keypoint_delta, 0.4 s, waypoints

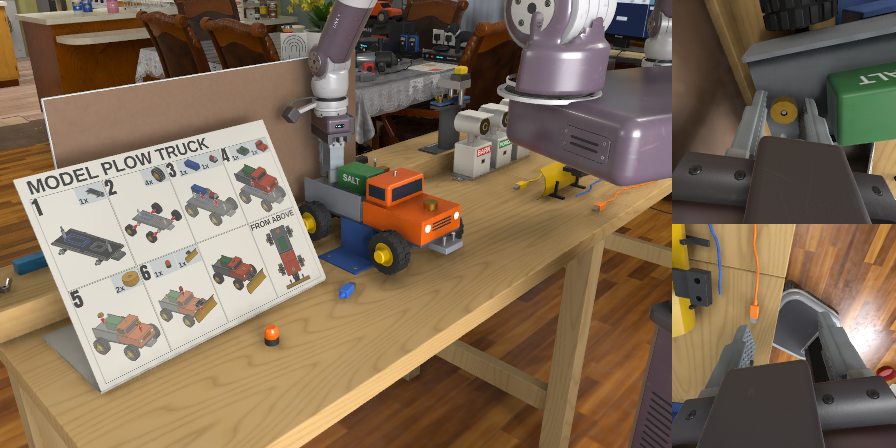R 655 359 1269, 0 100 1, 91 1 -41, 66. L -15 405 1177, 0 100 0, 37 0 -93, 35. Base. Camera 1329, -1 40 91, 100 2 0

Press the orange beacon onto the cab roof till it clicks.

R500500500500500500500500500 L500471498 B500500500
